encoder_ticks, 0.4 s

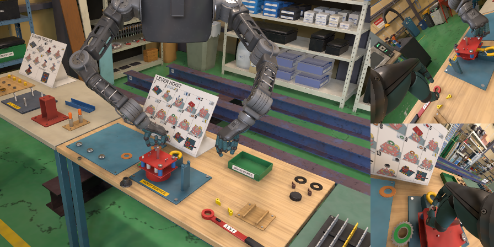R joints 39 36 -68 85 87 -60 -72, 438 -97 103, -1 -1 -100, -22 97 0, 5, tips 18 32 106, 18 60 108, 6 44 63, -10 42 56. L joints 63 25 -68 48 98 -60 -63, 667 165 214, -1 0 -100, -32 95 1, 17, tips 15 -25 125, 15 -70 125, 6 -43 74, -10 -40 66. Torso joints 605. Base. Camera 1833 -68 947, -88 6 -46, 6 100 2
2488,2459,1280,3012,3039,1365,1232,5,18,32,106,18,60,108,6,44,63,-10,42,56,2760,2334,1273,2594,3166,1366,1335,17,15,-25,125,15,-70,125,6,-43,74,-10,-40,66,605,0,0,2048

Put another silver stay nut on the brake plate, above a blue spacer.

2368,2403,1464,3014,2922,1266,1211,0,18,36,104,19,54,105,6,44,63,-10,42,57,2760,2334,1273,2594,3165,1366,1335,17,15,-25,125,15,-69,125,6,-44,74,-10,-40,66,605,0,0,2048
